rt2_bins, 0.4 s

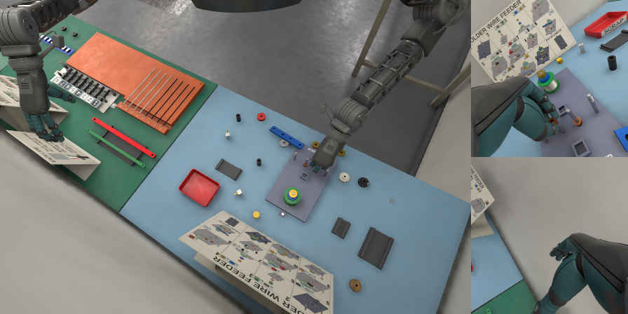R 405 -466 411, 0 0 -100, 100 0 0, 96, tips 15 -12 123, 21 106 124, 4 106 125, -13 107 122. L 380 238 73, 1 -4 -100, -87 49 -2, 6, tips 15 -34 124, 24 -55 126, 6 -56 125, -10 -42 56. Base. Camera 751 64 974, -40 -12 -91, -6 99 -10

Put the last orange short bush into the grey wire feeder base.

0 128 128 128 128 128 128 0 128 128 128 128 128 128 128 128 128 128 128 128 128 128 120 128 128 128 255 128 128 128 128 128 128 128 128 128 128 128 128 128 128 128
